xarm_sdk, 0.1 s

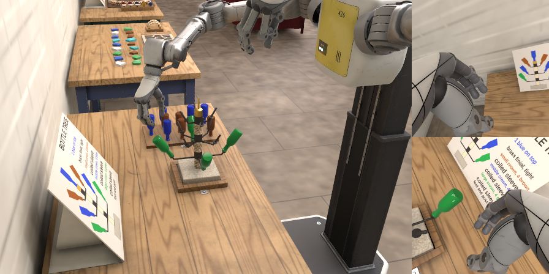R 700 -106 955, -28 0 -96, 78 58 -23, 44, tips 14 21 134, 26 81 136, 7 81 136, -11 44 71. L 528 382 1346, 7 -16 -99, -91 -42 0, 39, tips 14 -23 134, 26 -78 136, 7 -78 136, -11 -43 71. Base. Camera 825 1168 1577, -20 -85 -48, -97 22 1
right.set_servo_cartesian([700.3, -106.2, 955.3, -166.5, -9.3, 124.6])
right.set_gripper_position(360)
right.move_thumb(13.6, 20.5, 134.3)
right.move_index(25.7, 80.7, 135.6)
right.move_middle(6.9, 80.5, 135.7)
right.move_ring(-10.8, 43.7, 70.7)
left.set_servo_cartesian([528.3, 381.7, 1345.9, 180.0, -9.9, -65.0])
left.set_gripper_position(321)
left.move_thumb(14.0, -22.9, 134.3)
left.move_index(26.0, -78.4, 135.9)
left.move_middle(6.9, -78.1, 135.5)
left.move_ring(-11.0, -43.5, 71.0)
base.move(0.0, 0.0, 0.0)

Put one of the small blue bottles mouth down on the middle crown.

right.set_servo_cartesian([681.8, -151.1, 938.5, -170.8, -6.9, 128.3])
right.move_thumb(13.6, 21.0, 134.3)
right.move_index(25.6, 80.7, 135.6)
right.move_middle(6.9, 80.2, 135.7)
right.move_ring(-11.0, 44.0, 70.2)
left.set_servo_cartesian([528.5, 383.3, 1345.2, 180.0, -9.9, -65.0])
left.move_thumb(13.5, -23.1, 134.3)
left.move_ring(-11.1, -44.3, 70.6)
base.move(0.0, 0.1, 0.0)
